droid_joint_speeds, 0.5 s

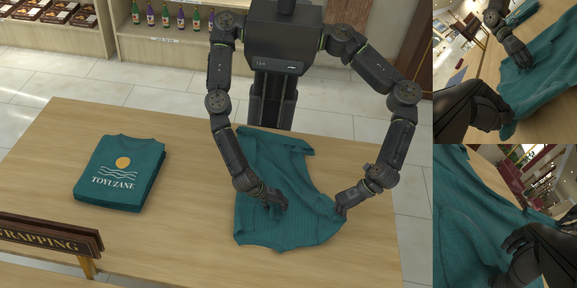R joints 58 1 -89 35 122 -53 -103, 523 69 832, 8 17 -98, -34 93 14, 44, tips 13 11 105, 17 67 105, 3 67 106, -11 67 103, -23 69 92. L joints 69 52 -91 69 122 -50 -71, 559 288 931, 0 0 -100, -36 93 0, 0, tips 11 -39 104, 18 -40 105, 3 -42 107, -11 -38 102, -24 -40 92. Torso joints 834. Base. Camera 1432 15 2055, -69 -13 -71, -20 98 1

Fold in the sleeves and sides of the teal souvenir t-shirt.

[0.01, 0.01, 0.00, 0.04, -0.01, 0.01, 0.03, 0.46, 0.000, 0.000, 0.000, 0.000, 0.000, 0.000, 0.000, 0.000, 0.000, 0.000, 0.000, 0.000, 0.000, 0.000, 0.000, 0.00, 0.00, 0.00, 0.00, 0.00, 0.00, 0.00, 1.00, 0.000, 0.000, 0.000, 0.000, 0.000, 0.000, 0.000, 0.000, 0.000, 0.000, 0.000, 0.000, 0.000, 0.000, 0.000, 0.000, 0.000, 0.000, 0.000]
